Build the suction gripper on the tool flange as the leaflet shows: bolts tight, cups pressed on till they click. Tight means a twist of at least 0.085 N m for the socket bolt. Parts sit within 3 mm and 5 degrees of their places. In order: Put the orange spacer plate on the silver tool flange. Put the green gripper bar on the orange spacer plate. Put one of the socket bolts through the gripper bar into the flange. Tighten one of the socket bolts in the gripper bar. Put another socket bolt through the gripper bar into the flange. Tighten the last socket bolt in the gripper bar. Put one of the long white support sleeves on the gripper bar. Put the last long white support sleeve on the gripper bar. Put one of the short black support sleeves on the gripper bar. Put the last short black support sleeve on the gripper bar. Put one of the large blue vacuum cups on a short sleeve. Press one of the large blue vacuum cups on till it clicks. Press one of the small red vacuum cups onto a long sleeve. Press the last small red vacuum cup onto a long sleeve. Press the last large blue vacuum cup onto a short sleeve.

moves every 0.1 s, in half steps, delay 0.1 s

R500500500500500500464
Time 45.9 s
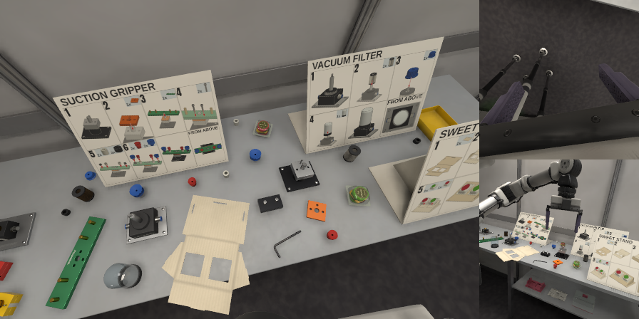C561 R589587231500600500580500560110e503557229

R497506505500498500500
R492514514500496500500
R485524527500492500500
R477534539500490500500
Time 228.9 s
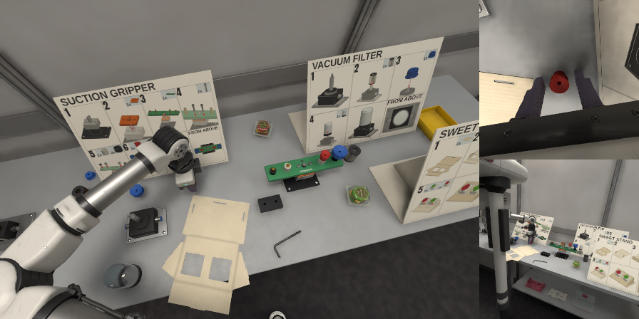C561 R457663319500600500479500598040e406596244

R500500500500500500467
hold
hold
R500498500
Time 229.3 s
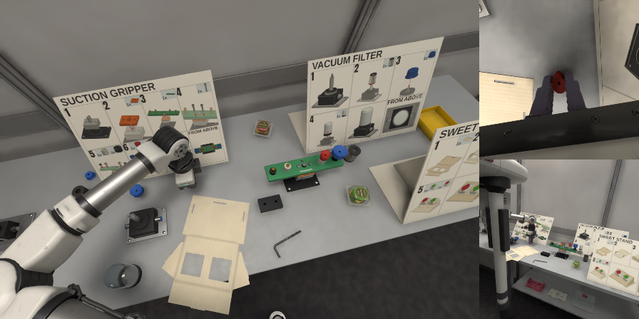C561 R457663319500600500479500598016e406596244

R500488500
R500474500
R506456501
R515444501
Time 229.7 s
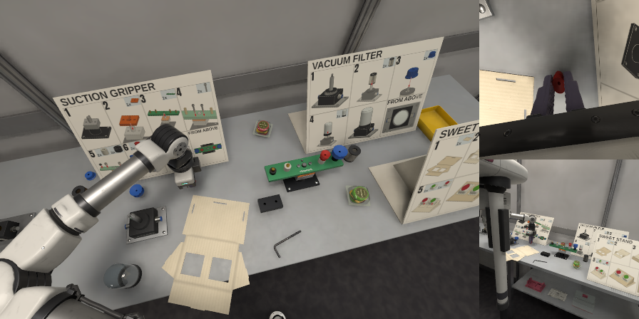C561 R457661319499600500479500598015e406595244

R535444502
R553452502
R574460502
R586462502
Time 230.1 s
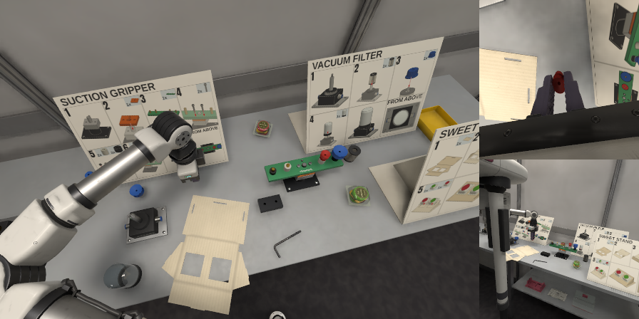C561 R465649319499600500479500598015e409588250

R596462504
R602462503
R604460503
R604460503
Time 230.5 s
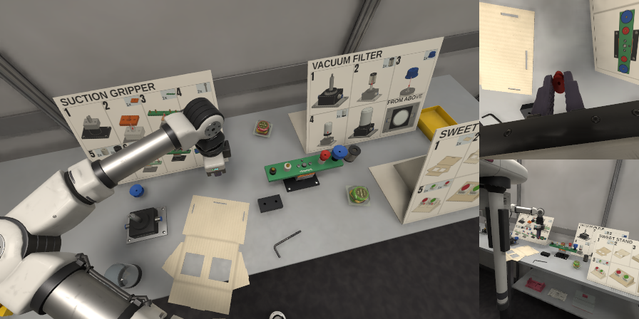C561 R483642319499600500479500598015e414584260

R605460505
R605460505
R602460503
R598462504
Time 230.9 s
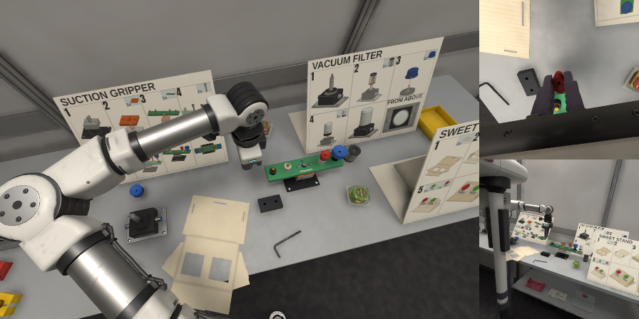C561 R507633320499600500479500598015e429576278

R588468504
R576472504
R562482503
R551494500
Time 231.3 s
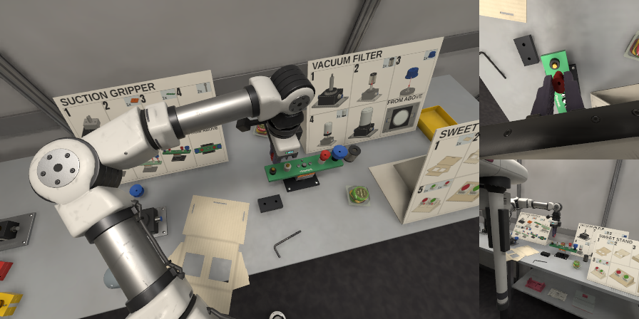C561 R523627320499600500479500598015e439572285

R539516501
R527534501
R513538502
R504530499
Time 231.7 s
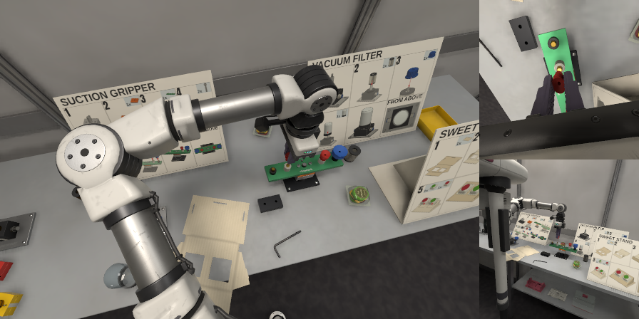C561 R531629320499600500479500598015e446572290

R500518498
hold
hold
hold
